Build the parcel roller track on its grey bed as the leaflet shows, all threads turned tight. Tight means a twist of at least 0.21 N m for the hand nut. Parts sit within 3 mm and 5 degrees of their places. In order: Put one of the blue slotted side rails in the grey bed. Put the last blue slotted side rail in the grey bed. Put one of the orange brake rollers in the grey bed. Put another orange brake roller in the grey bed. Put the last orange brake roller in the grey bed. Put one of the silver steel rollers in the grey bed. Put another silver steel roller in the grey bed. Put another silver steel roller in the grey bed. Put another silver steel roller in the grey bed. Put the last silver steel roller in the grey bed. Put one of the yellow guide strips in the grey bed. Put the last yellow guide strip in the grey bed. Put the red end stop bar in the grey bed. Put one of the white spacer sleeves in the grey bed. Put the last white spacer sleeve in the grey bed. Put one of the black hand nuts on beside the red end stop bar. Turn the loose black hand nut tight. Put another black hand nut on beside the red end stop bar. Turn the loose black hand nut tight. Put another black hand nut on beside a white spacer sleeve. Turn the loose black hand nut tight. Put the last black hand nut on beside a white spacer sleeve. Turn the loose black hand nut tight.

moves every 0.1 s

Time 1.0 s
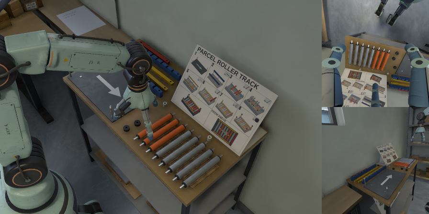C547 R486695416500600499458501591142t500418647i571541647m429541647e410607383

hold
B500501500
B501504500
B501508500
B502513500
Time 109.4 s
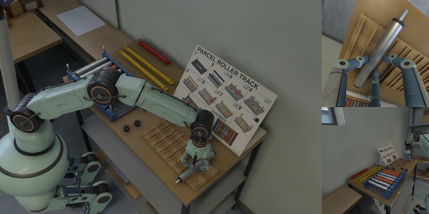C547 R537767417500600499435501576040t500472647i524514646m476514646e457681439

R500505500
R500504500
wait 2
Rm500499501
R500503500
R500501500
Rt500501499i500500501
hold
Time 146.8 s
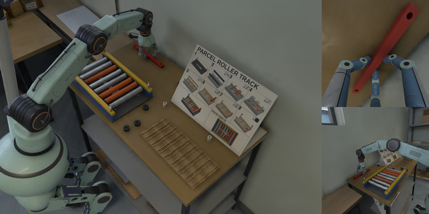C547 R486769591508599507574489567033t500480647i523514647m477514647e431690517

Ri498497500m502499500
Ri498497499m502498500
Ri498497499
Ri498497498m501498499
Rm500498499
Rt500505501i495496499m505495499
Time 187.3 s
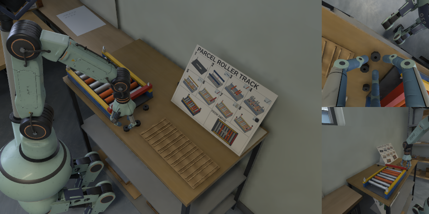C547 R465762465500600499433501574039t500473646i524514646m476514646e394649460

R500503500
hold
R500500500
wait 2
R500503500
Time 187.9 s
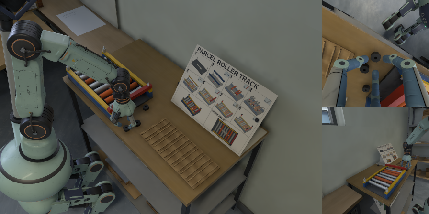C547 R465762465500600499433501574039t500473646i524514646m476514646e394649460

R499508499
R499513499
R500516500500501501500
R500514500
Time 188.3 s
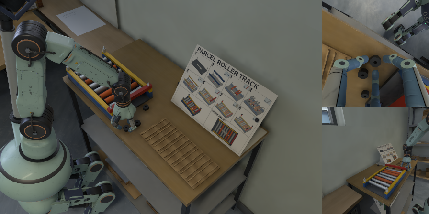C547 R465768465499600499434501575039t500473646i524514646m476514646e398650460

R500510500500500500500
hold
hold
hold
Rt500509500i491495500m508495500
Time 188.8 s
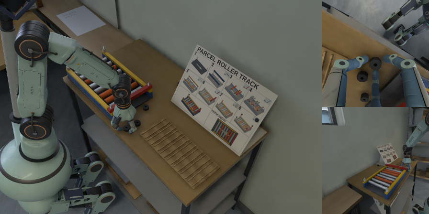C547 R465770465500600499434501575039t500473646i524514646m476514646e399650460

Rt500503499i496498499m504498499
Rt500503500i497499500m503499500
Rt500504500i496498500m504498500
Rt500503501i497498501m503498501
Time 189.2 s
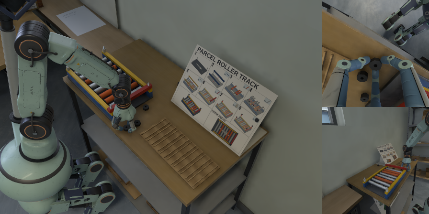C547 R465770465500600499434501575028t500478646i519511646m481511646e399650460

Rt500504500i497498500m503498500
Rt500502499i497498498m502499498
R500501500t500505497i493496496m507496496
Rt500508496i489493494m511494494
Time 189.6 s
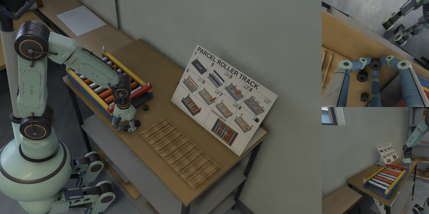C547 R465770465500600499434501575024t500480646i518510646m482510646e399650460

Ri490494495m510495495
Rm509495496
hold
hold
R500494500
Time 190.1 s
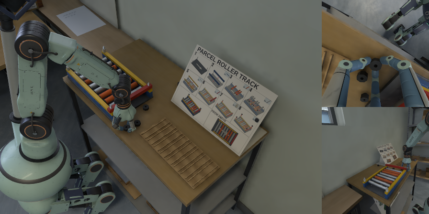C547 R465770465499600499434501575024t500480646i517510646m483510645e399650460

R499486501500498500500
R495474504500492500500
R491463508500483500500
R483456515500470500500
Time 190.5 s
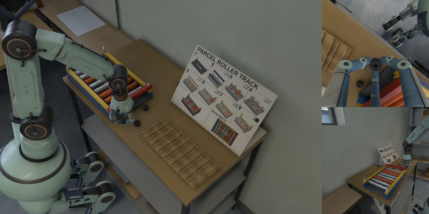C547 R462757467500600498421501561024t500480646i517510646m483510645e391649459

R476454522500458500500
R473462524500454500500
R474473522500456501500
R480486517500464501500
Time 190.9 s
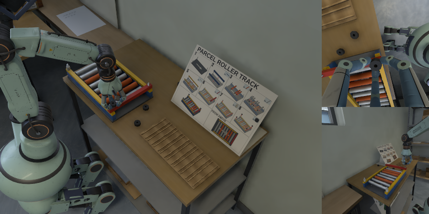C547 R451742477501600498400501501024t500480646i517510646m483510645e374647453

R486497512501474501500
R492506507501486501500
R497510503
R499508501500499500500
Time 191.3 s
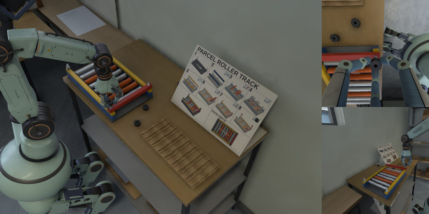C547 R448744479501600499402500483024t500480646i517510646m483510645e373648450

hold
hold
hold
Ri491494495m509496496
hold
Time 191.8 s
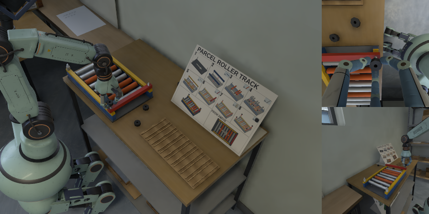C547 R448745479501600499402501483024t500480646i517510646m483510645e373648450

hold
hold
R500500500500500499500
R500501500
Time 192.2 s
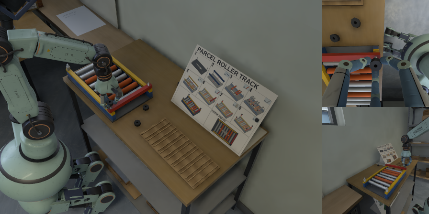C547 R448745479502600499402502483024t500480646i517510646m483510645e373648450

R499503500
R500505500
R500505500
R500505500
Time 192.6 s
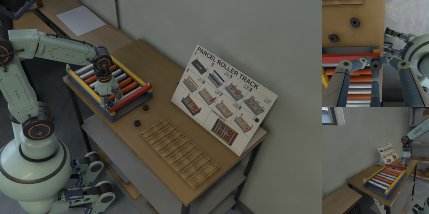C547 R448747479502600499402501483024t500480646i518510646m483510645e373648450

R500505500
R500505500
R500505500
R500504501
